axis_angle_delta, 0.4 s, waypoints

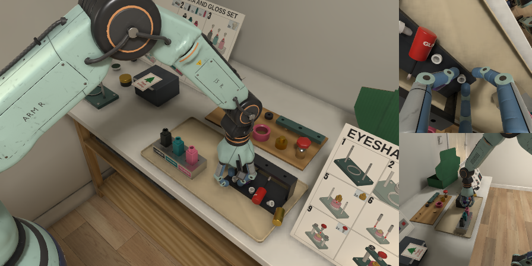R 520 -113 29, 0 0 -100, -39 92 0, 27, tips 0 -22 147, 18 11 147, -18 11 147. Base. Camera 50 -519 766, 48 55 -68, 76 -65 0

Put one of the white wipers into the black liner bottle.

position: 0.0 0.0 0.0; gripper: 1.3; thumb: 0.0 0.8 0.0; index: -0.6 -0.4 0.0; middle: 0.6 -0.4 0.0
base: 0.0 0.0 0.0
